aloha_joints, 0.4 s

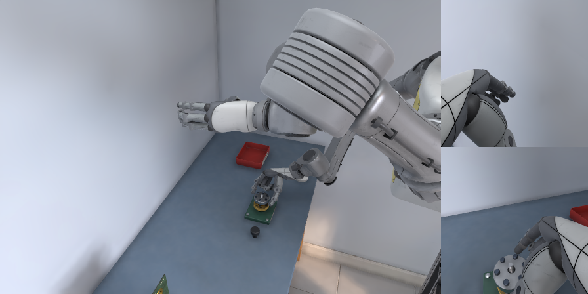R joints 38 40 -92 108 -19 -58 148, 519 -18 76, 18 60 -78, 95 -31 -2, 47, tips 11 7 134, 16 95 136, 7 47 80, -11 44 71. L joints -41 136 55 143 -150 77 16, 550 254 570, 85 -47 -24, -49 -87 -4, 104, tips 9 10 133, 25 -112 135, 7 -113 135, -11 -113 131. Torso joints 893. Base. Camera 118 831 936, 47 -68 -56, -84 -55 -3
[-0.716, 2.379, 0.954, 2.497, -2.611, 1.337, 0.280, 1.00, 0.009, 0.010, 0.133, 0.025, -0.112, 0.135, 0.007, -0.113, 0.135, -0.011, -0.113, 0.131, 0.664, 0.691, -1.605, 1.879, -0.326, -1.016, 2.582, 0.46, 0.011, 0.007, 0.134, 0.016, 0.095, 0.136, 0.007, 0.047, 0.080, -0.011, 0.044, 0.071, 0.893, 0.000, 0.000, 0.000]

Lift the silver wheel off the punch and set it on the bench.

[-0.716, 2.380, 0.954, 2.497, -2.611, 1.337, 0.280, 1.00, 0.009, 0.010, 0.133, 0.025, -0.112, 0.135, 0.007, -0.113, 0.135, -0.011, -0.113, 0.131, 0.664, 0.691, -1.605, 1.879, -0.326, -1.016, 2.582, 0.37, 0.012, 0.012, 0.134, 0.016, 0.086, 0.136, 0.006, 0.047, 0.080, -0.011, 0.043, 0.070, 0.893, 0.000, 0.000, 0.000]
